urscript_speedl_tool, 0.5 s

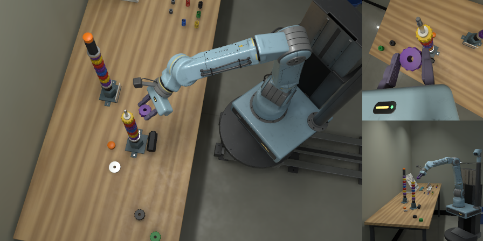R -114 1139 467, -68 66 -32, -42 1 91, 40. Base. Camera 2211, 1 94 34, 100 -1 0

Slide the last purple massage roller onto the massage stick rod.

speedl(in_tool([0.069, 0.038, -0.009, 0.00, 0.00, 0.00]), a=5)
rq_move(147)
set_base([0.000, 0.000, 0.000])
